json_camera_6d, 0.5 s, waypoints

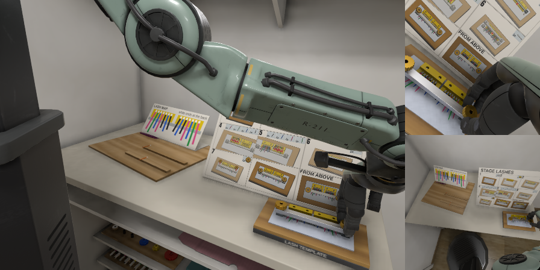R 300 180 522, -2 94 34, 42 -30 86, 16, tips 19 38 148, 31 73 149, 8 73 150, -13 52 67. Base. Camera 384, 3 -95 -32
{"arm": {"position": [0.300, 0.180, 0.522], "rotation": [-0.905, -0.161, 0.393, 0.424, -0.295, 0.856], "gripper": 0.016, "thumb": [0.019, 0.038, 0.148], "index": [0.031, 0.073, 0.149], "middle": [0.008, 0.073, 0.150], "ring": [-0.013, 0.052, 0.067]}, "base": [0.000, 0.000, 0.000]}

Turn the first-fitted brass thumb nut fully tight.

{"arm": {"position": [0.300, 0.180, 0.522], "rotation": [-0.738, -0.233, 0.633, 0.674, -0.231, 0.702], "gripper": 0.001, "thumb": [0.024, 0.068, 0.137], "index": [0.028, 0.060, 0.145], "middle": [0.007, 0.056, 0.142], "ring": [-0.013, 0.052, 0.067]}, "base": [0.000, 0.000, 0.000]}
